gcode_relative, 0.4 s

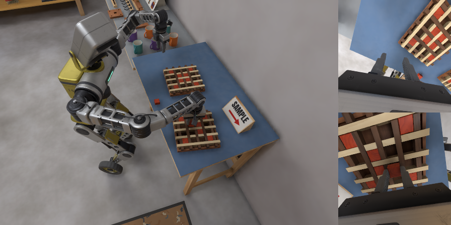R 563 -86 71, 0 1 -100, -96 -28 0, 30. L 313 350 192, 0 0 -100, 72 -69 0, 44. Base. Camera 499 -661 983, -6 56 -83, 99 16 3

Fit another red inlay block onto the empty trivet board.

T1 G91 G1 X-0.2 Y-1.5 Z-3.8 A-0.4 B-0.4 C0.0 S0.0
